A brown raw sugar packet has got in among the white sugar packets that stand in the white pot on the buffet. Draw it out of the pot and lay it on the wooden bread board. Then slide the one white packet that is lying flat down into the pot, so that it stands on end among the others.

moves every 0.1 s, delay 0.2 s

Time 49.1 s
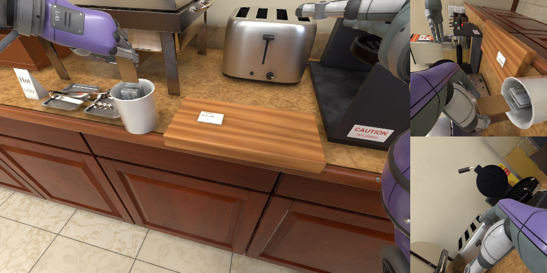C544 R544515333447509584585499553096t515488623i521606624m504606625r487607622e575580264 L457542352514565575401503515022t515479624i515428625m506457566r490459560e391488261

L534499496486487481500
L536500495485485479500
L536500495484484478500
L537501496483484478500
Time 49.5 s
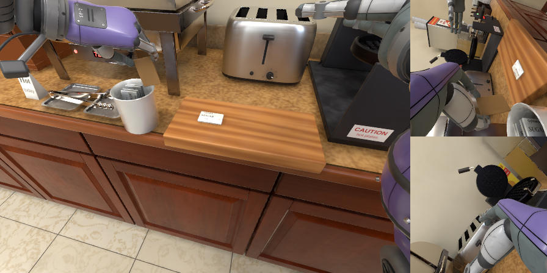C544 R544515333447509584585499553096t515488623i521606624m504606625r487607622e575580264 L470542350519574564404528495022t515479624i515428625m506457566r490459560e394488266

L537505496482484480500
L535511497480485483500
L533516497478485486500
L532519498476485487500
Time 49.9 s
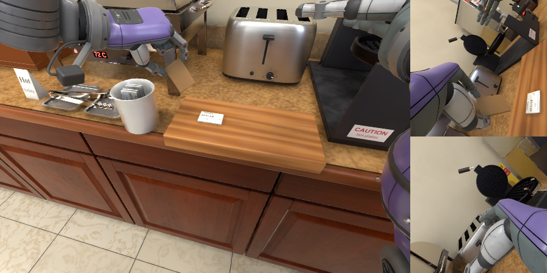C544 R544515333447509584585499553096t515488623i521606624m504606625r487607622e575580264 L484543348527582551418547467022t515479624i515428625m506457566r490459560e396490272

L531521498476485489500
L531522498475485489500
L532523497475485489500
L531523498475485489500
